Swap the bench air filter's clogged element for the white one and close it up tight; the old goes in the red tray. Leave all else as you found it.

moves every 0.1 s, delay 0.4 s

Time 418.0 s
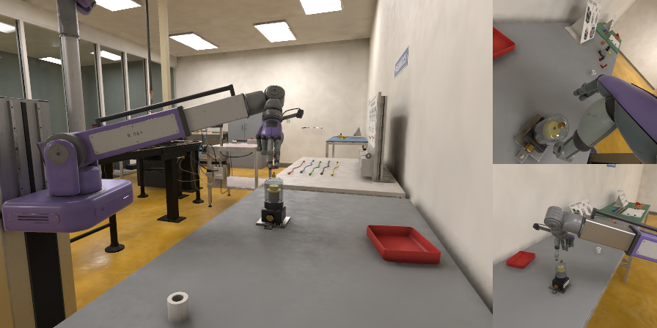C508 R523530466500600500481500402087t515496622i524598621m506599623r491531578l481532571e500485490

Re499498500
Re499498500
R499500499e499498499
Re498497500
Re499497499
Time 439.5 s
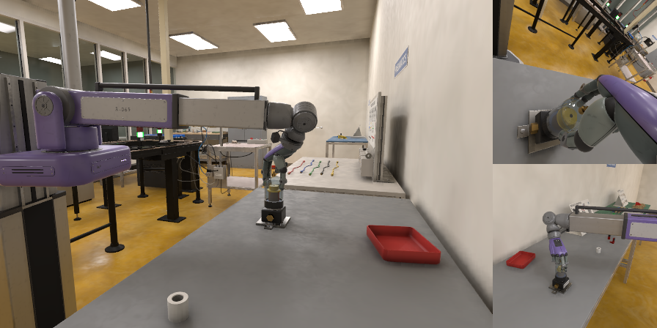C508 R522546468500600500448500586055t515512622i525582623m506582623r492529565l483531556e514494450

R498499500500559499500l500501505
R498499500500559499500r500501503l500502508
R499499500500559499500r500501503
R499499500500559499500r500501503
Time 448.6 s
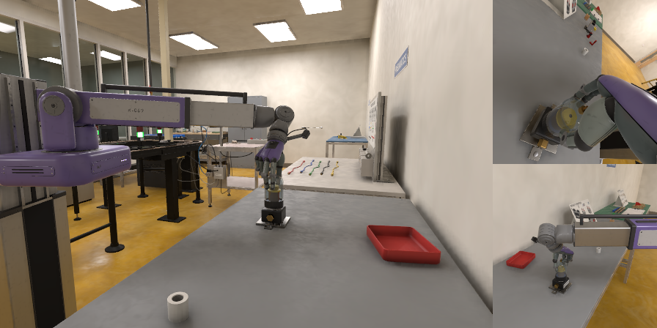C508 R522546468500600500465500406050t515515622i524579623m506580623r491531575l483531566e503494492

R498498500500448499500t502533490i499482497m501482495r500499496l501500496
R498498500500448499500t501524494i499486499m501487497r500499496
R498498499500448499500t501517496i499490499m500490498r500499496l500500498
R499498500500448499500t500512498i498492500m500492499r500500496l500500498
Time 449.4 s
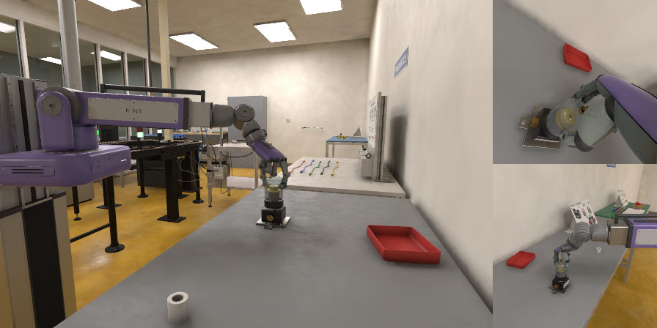C508 R522546468499600500587501450051t515514622i524580623m506580623r492528567l483530558e471494477

R499498499501467499500t503537488i497479497
R499498499502481500500t504539487i498478496m500478493r500500498l501500500
Rt503537488i497478497m500478494
R500499500501498500500t503535489i498479497m500479494
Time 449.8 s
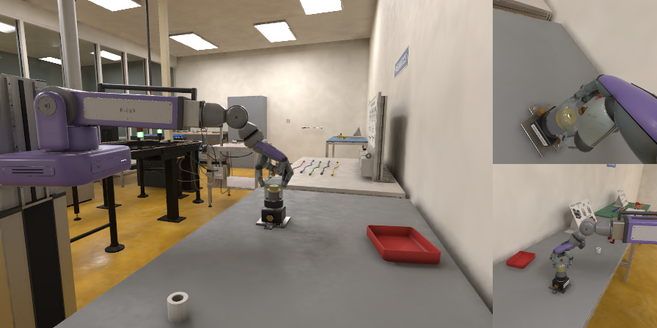C508 R522545468500600499599500516050t515514622i524579623m506579623r492529565l483531557e470493463

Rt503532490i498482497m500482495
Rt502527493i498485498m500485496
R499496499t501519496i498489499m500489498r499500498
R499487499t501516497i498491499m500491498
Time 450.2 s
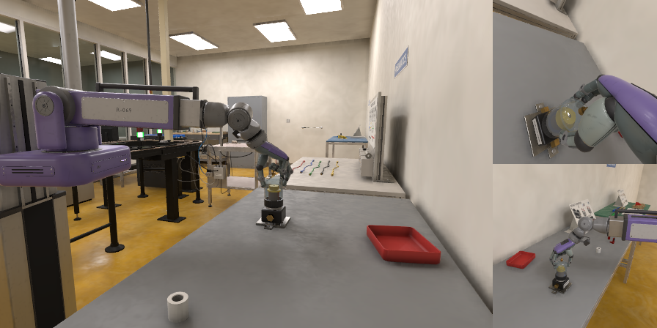C508 R522545468500600500595500533050t514514622i524578623m506579623r492529565l483531557e472493459

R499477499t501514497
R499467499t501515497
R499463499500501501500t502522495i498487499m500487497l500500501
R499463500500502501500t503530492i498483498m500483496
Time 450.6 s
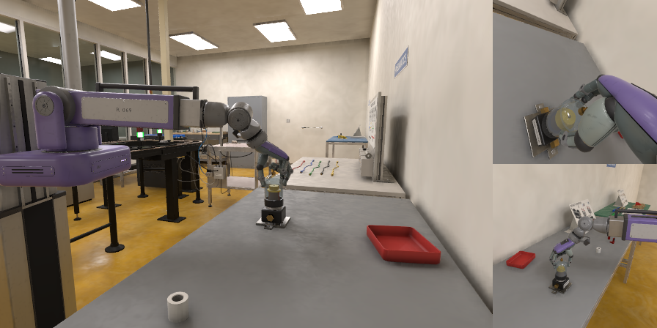C508 R522543468500600500595500533051t514513623i524579623m506579623r492529564l483531556e472492459

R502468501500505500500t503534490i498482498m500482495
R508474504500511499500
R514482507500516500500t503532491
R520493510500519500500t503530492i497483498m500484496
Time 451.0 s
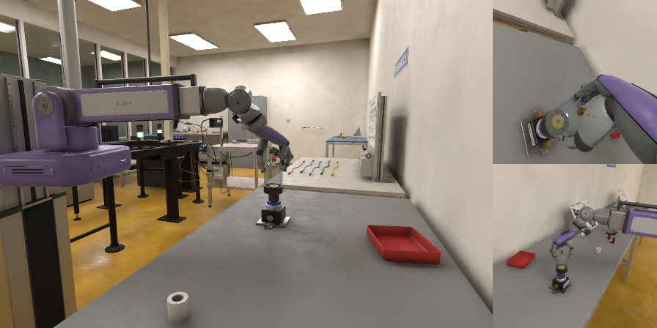C508 R522530468500600500595500531050t515513622i524578623m506579623r492529564l483531556e472481459

R523501511500520500500t502528492i497484498
R523507512500520499500t502527493i497485498m500486496
R522511512500520499500t502524494i498486498m500487497
R520514511500520499500t502523495i498487499
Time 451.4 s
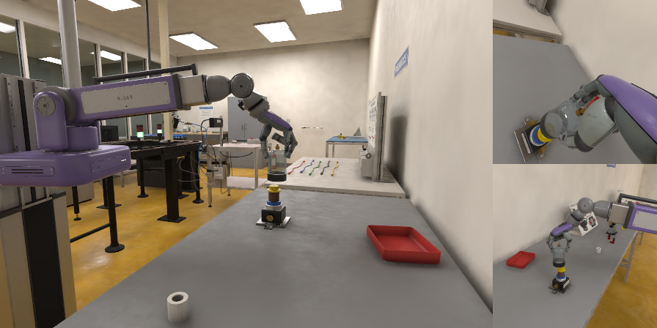C508 R527523471500600500599500513050t515514622i525578623m506579623r492529564l482531557e475475465

R520515510500520500500
R518516509500520500500m501488497
R517518509500520500500
R516520508500520499500t501525494i498486498m501487497
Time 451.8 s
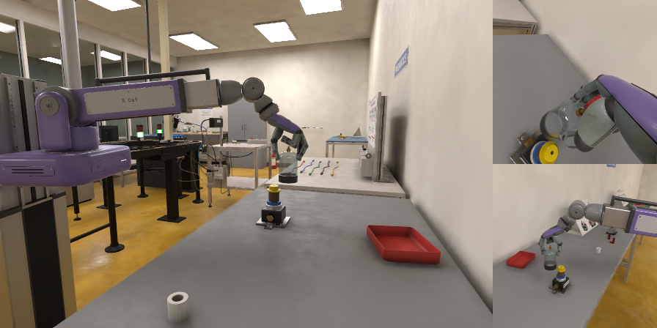C508 R536527476500600500599500485050t515514622i524578623m506579623r492529564l482531557e483479475

R515521508500520499500
R513521507500520500500
R512522506500520500500
R510523505499520500500
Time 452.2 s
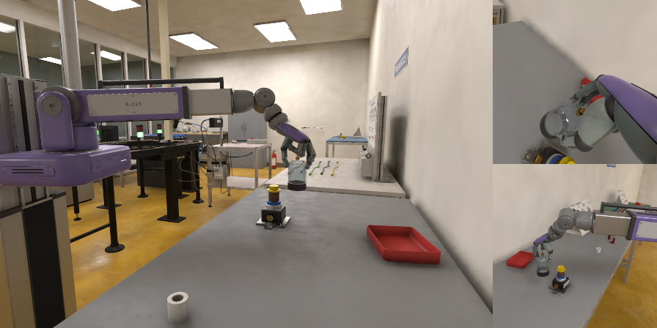C508 R544535479500600500591500458050t515513622i524578623m506579623r492529564l482531557e492485484

R508524504499519500500
R506524503500518500500
R504522501500517500500
R501517500500514500500
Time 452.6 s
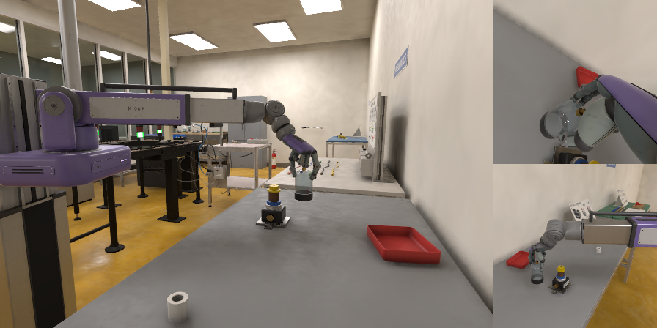C508 R549544482500600500576500435050t515513622i525578623m506579623r492529564l482531557e500493493

R500511500500509500500
R499505499500504500500
hold
hold
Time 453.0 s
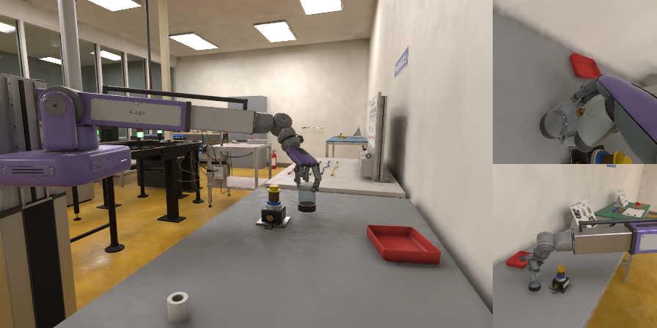C508 R551553483500600500558500419050t515513622i525578623m506579623r492529564l482531557e507501498

hold
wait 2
R499498499
hold
hold
